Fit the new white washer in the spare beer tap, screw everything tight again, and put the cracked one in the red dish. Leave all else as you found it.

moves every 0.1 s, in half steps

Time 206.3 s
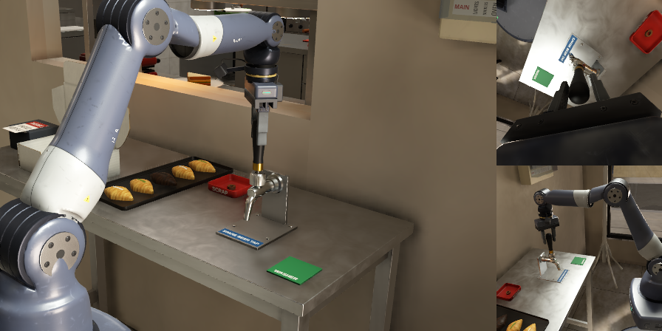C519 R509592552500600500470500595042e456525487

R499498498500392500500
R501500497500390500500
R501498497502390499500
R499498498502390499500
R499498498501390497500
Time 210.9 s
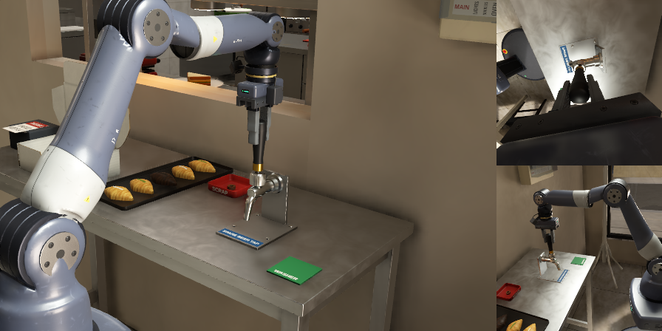C519 R509592552500600499563501578031e457526487

R499498498502604499500
R499498498500604500500
R499498498500602500500
R499498498500602500500
R499498498500604500500
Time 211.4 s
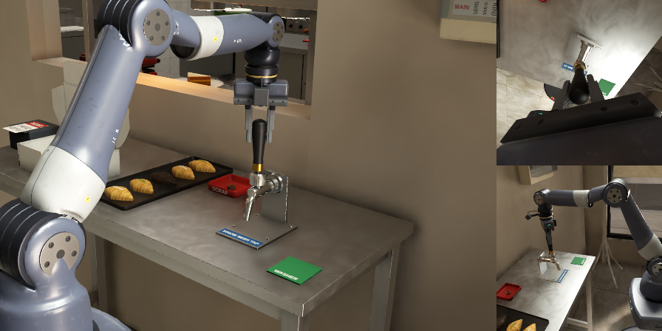C519 R509592552500600500600500491031e457526487

R499498498500596500500
R499498498500560500500
hold
hold
R499498498500500500500
R499498498500500500511
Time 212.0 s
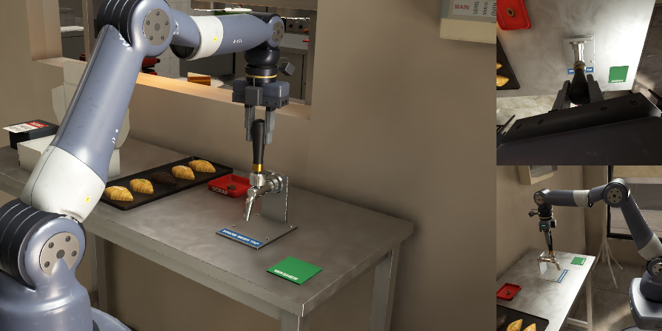C519 R509592552500600500590500456031e457525487

R499498498500498500500
R499498498500490500500
R499500498500452500500
R499500498500414500500
R499498498500398500500
